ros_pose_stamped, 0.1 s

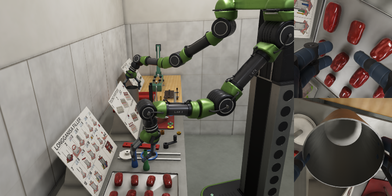R 593 -710 957, 0 0 -100, -100 2 0, 95, tips 0 -56 146, 12 56 147, -12 55 147. L 727 220 937, 48 0 -88, -88 0 -48, 29, tips 0 24 146, 12 -22 147, -12 -22 147. Base. Camera 871 1117 1567, -20 -91 -36, -97 23 -5
right_pose: {position: {x: 0.5933, y: -0.7101, z: 0.9569}, orientation: {x: -0.700, y: 0.715, z: -0.002, w: 0.000}}
right_gripper: {position: 0.0945}
right_thumb: {thumb_x: 0.0000, thumb_y: -0.0561, thumb_z: 0.1456}
right_index: {index_x: 0.0115, index_y: 0.0557, index_z: 0.1467}
right_middle: {middle_x: -0.0115, middle_y: 0.0554, middle_z: 0.1468}
left_pose: {position: {x: 0.7266, y: 0.2201, z: 0.9373}, orientation: {x: -0.685, y: 0.685, z: -0.173, w: 0.175}}
left_gripper: {position: 0.0292}
left_thumb: {thumb_x: 0.0000, thumb_y: 0.0239, thumb_z: 0.1455}
left_index: {index_x: 0.0115, index_y: -0.0224, index_z: 0.1466}
left_middle: {middle_x: -0.0115, middle_y: -0.0224, middle_z: 0.1466}
base: {forward: 0.0000, left: 0.0000, turn_left: 0.000}

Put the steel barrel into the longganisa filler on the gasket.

right_pose: {position: {x: 0.5857, y: -0.6861, z: 1.0123}, orientation: {x: -0.700, y: 0.715, z: -0.001, w: 0.000}}
right_gripper: {position: 0.0799}
right_thumb: {thumb_x: 0.0000, thumb_y: -0.0401, thumb_z: 0.1468}
right_index: {index_x: 0.0115, index_y: 0.0417, index_z: 0.1478}
right_middle: {middle_x: -0.0115, middle_y: 0.0405, middle_z: 0.1475}
left_pose: {position: {x: 0.7262, y: 0.2204, z: 0.9374}, orientation: {x: -0.685, y: 0.685, z: -0.174, w: 0.175}}
left_thumb: {thumb_x: 0.0000, thumb_y: 0.0237, thumb_z: 0.1457}
left_index: {index_x: 0.0115, index_y: -0.0227, index_z: 0.1467}
left_middle: {middle_x: -0.0115, middle_y: -0.0227, middle_z: 0.1467}
